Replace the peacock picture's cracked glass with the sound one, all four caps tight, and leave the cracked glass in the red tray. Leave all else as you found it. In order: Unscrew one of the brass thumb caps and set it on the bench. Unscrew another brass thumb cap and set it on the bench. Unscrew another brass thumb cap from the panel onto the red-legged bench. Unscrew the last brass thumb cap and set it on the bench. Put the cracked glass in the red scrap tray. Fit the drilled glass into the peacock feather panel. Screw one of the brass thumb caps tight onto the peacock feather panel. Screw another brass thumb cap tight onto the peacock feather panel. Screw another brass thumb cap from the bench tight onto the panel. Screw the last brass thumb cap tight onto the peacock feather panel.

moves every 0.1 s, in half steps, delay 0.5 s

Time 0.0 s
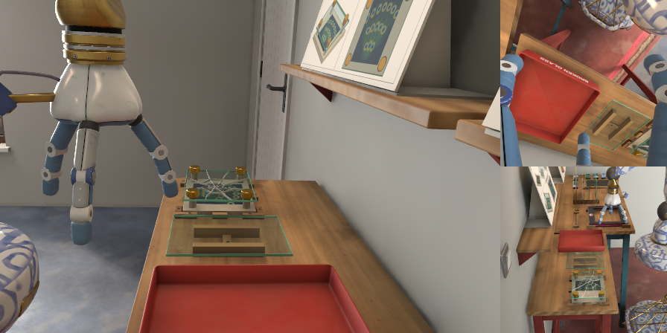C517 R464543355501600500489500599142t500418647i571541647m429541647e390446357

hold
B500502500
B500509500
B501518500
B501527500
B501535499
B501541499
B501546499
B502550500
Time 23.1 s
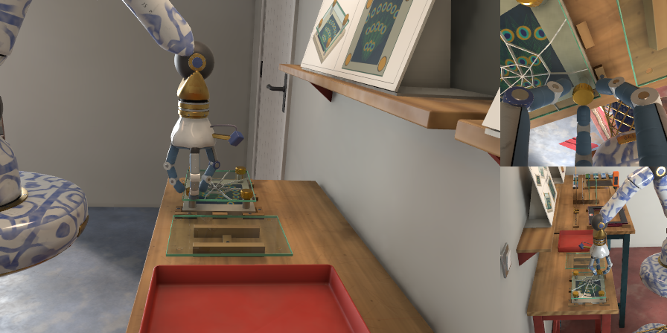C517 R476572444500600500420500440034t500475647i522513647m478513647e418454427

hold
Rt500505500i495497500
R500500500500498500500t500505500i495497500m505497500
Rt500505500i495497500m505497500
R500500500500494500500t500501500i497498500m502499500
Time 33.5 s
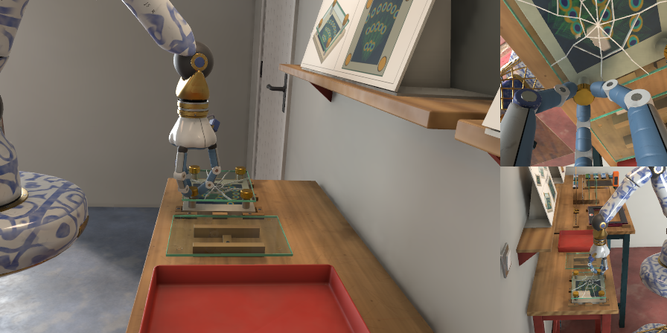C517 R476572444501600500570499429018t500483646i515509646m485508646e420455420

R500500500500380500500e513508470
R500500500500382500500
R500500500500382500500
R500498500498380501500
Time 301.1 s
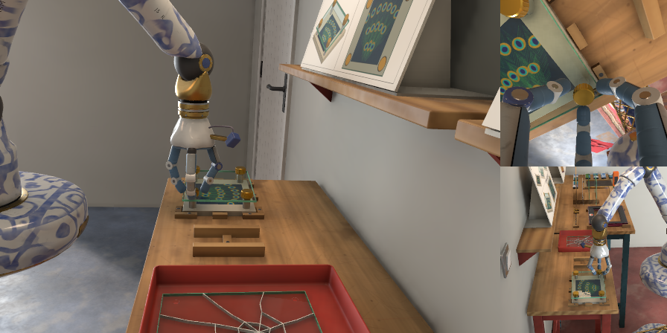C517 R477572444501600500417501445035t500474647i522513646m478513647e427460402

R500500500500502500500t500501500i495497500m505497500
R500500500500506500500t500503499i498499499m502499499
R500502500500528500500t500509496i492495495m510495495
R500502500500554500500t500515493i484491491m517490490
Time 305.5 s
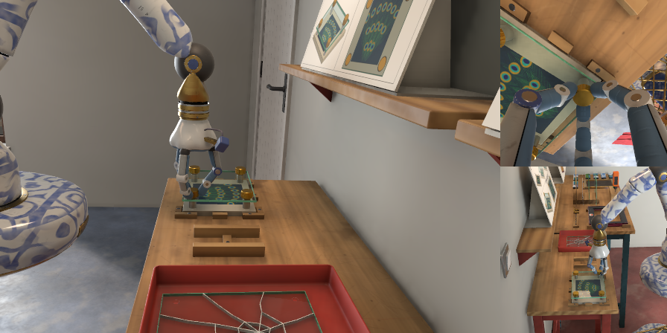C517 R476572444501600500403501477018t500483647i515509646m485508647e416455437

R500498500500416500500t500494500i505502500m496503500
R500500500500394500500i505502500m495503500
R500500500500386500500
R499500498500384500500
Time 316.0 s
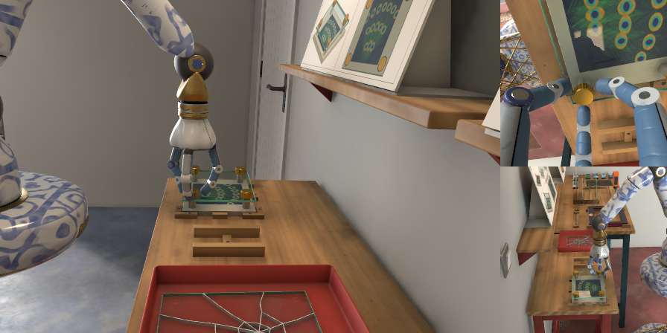C517 R476572444501600500582499443034t500475647i522513647m478513647e418455428

R500502500500528500500t500505497i496497497m505497497
R500502500500552500500t500509496i492495495m508495495
R500502500500580500500t500511496i488494494m511493494
R500500500502600499500t500510496i488496495m509492495
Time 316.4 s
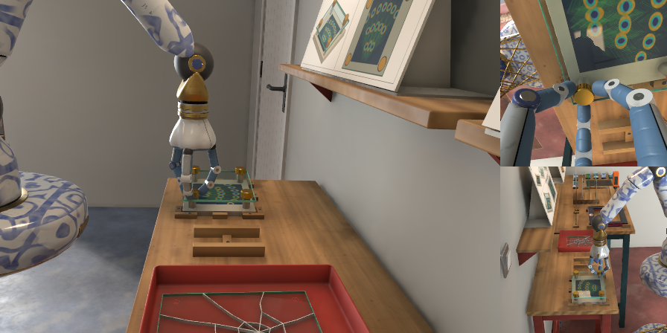C517 R476572444501600500581499442022t500482647i517510647m483510647e418455428

R500500500502610499500
R502500499500612500500i486499495m506489495
R502500499498612501500i486501495m505486495
R500500500500610500500i485503495m504484495
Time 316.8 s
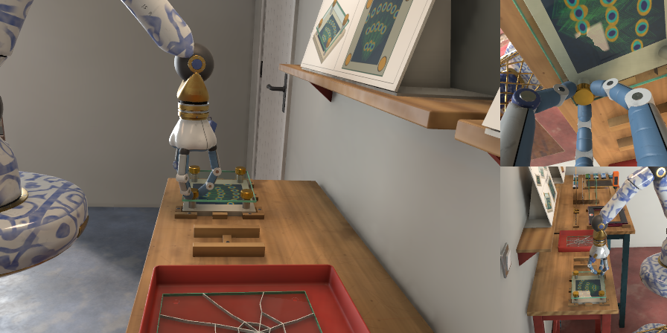C517 R476573444501600500563499422020t500482646i517508646m486510646e418455429

R499500498500610500500
R499500498500612500500i487505496m504483494
R500500500498612501500
R500500500498604501500
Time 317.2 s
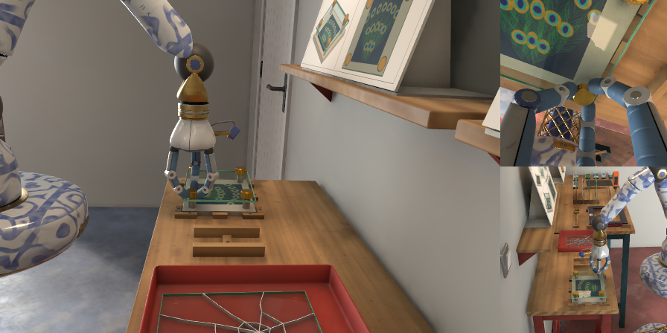C517 R476573444500600500489500401019t500483647i518504646m488513646e417455432

R500500500499568498500
R500500500499526498500i488497495m508491495
hold
R499500498m511497496
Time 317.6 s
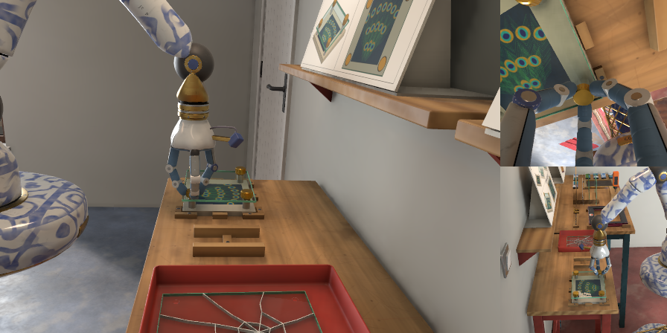C517 R476572444501600501427501432019t500482647i516507646m486510646e416455436

Rt500507497i491497496m508498497
Rt500502499i497499499m503499499
Rt500499500i501500500m499499500
Rt500499500i501501500m499500500
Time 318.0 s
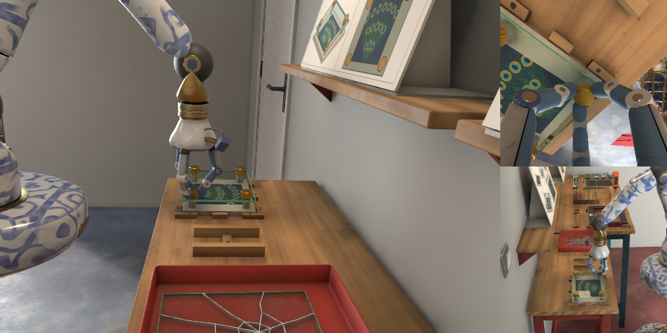C517 R476573444501600500403501475019t500483646i515510646m483504646e415456439

R499498498t500498500i501502500m498501500
R499488498t500498500i502502500m498501500
R500474500t500494500i505503500m495504500
R500454500t500489499i510505500m492508500
R497438499t500485500i513507500m488511500
R492422498t500483500i516509500m486512500e455480479
R484410498t500482500i517509500m485512500e445480486
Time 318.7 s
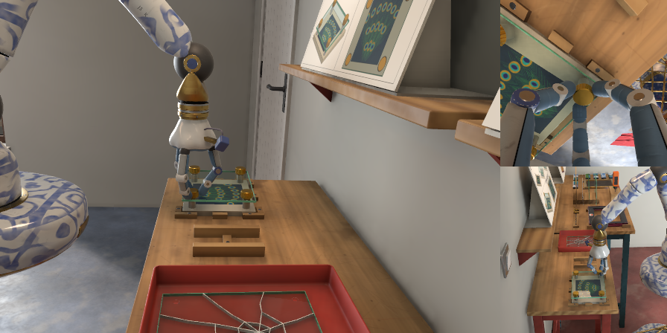C517 R476572444501600500403501475024t500480647i517511646m481505646e415456439

R479406497i512506500e440484492
R473410496e439488495
R474420498e448492498
R478432500e458494502
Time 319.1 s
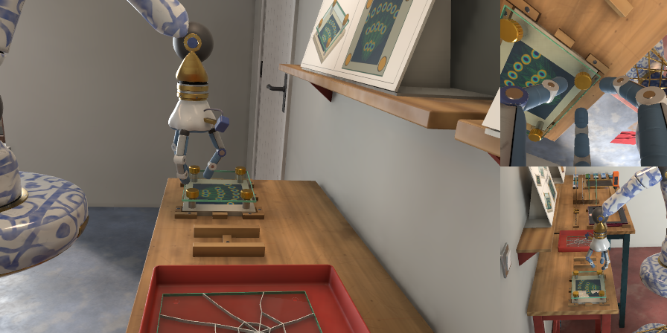C517 R476561444501600500403501475048t500467647i528516647m472513646e410453435

R487460499e474498505
R494484499
hold
hold
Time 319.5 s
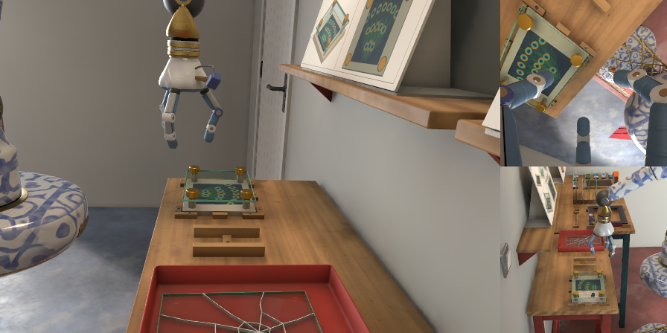C517 R472544443501600500403501475078t500453647i541523647m460523646e397449432

hold
hold
hold
R498502501
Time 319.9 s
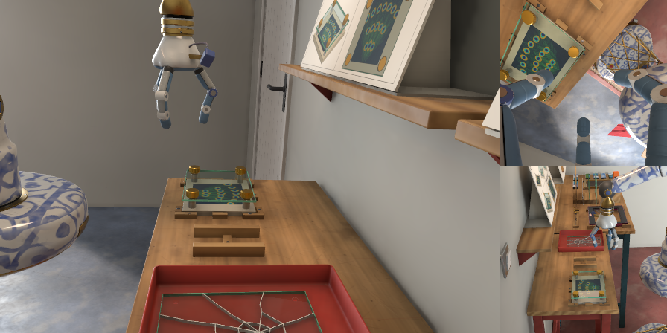C517 R469535443501600500403501475079t500452646i542524647m459523646e391448432

hold
hold
hold
hold
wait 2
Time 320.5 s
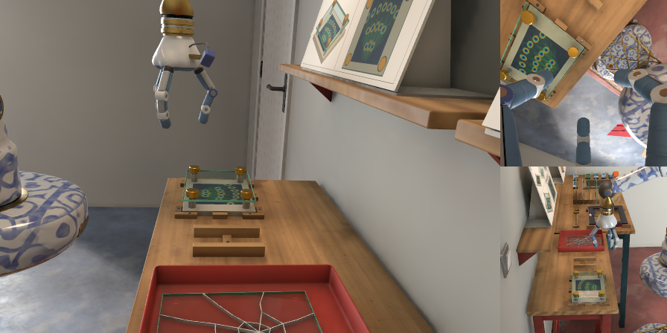C517 R469535443501600500403501475079t500452646i542524647m459523646e391448432

hold
hold
hold
hold
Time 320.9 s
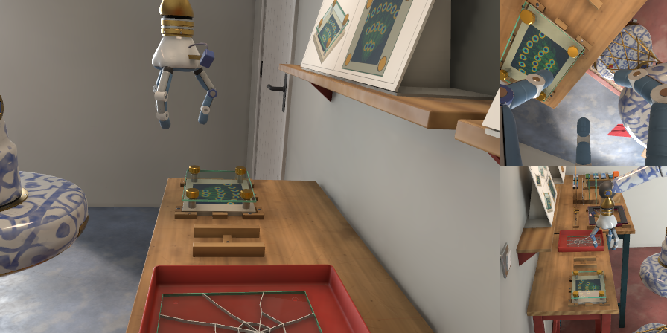C517 R469535443501600500403501475079t500452646i542524647m459523646e391448432

hold
hold
hold
hold
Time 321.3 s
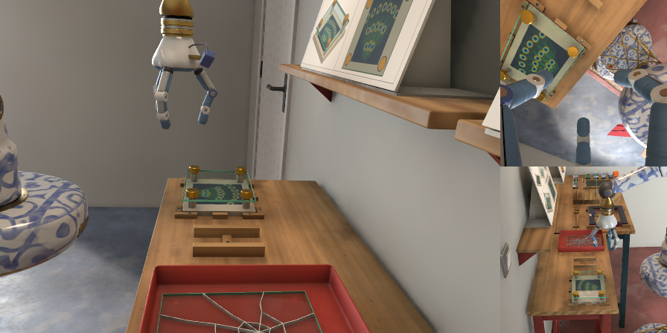C517 R469535443501600500403501475079t500452646i542524647m459523646e391448432

done
